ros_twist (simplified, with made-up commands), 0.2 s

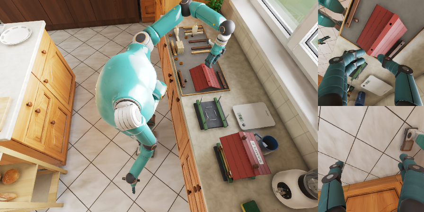R 2 -436 414, 1 0 -100, 1 100 0, 126, tips 0 -75 146, 12 74 147, -12 74 147. L 459 191 1098, -7 -6 -100, 72 68 -9, 28, tips 0 23 145, 12 -22 146, -12 -22 146. Base. Camera 201 -575 1866, -4 50 -86, 100 8 0

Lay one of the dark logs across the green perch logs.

right_twist: {linear: {x: 0.000, y: 0.000, z: 0.000}, angular: {x: 0.00, y: 0.00, z: 0.00}}
right_gripper: {position: 0.126}
right_thumb: {thumb_x: 0.000, thumb_y: 0.000, thumb_z: 0.000}
right_index: {index_x: 0.000, index_y: 0.000, index_z: 0.000}
right_middle: {middle_x: 0.000, middle_y: 0.000, middle_z: 0.000}
left_twist: {linear: {x: 0.009, y: 0.276, z: -0.010}, angular: {x: 0.01, y: -0.02, z: 0.61}}
left_gripper: {position: 0.028}
left_thumb: {thumb_x: 0.000, thumb_y: 0.000, thumb_z: 0.000}
left_index: {index_x: 0.000, index_y: 0.000, index_z: 0.000}
left_middle: {middle_x: 0.000, middle_y: 0.000, middle_z: 0.000}
cmd_vel: {linear: {x: 0.000, y: 0.000}, angular: {z: 0.00}}
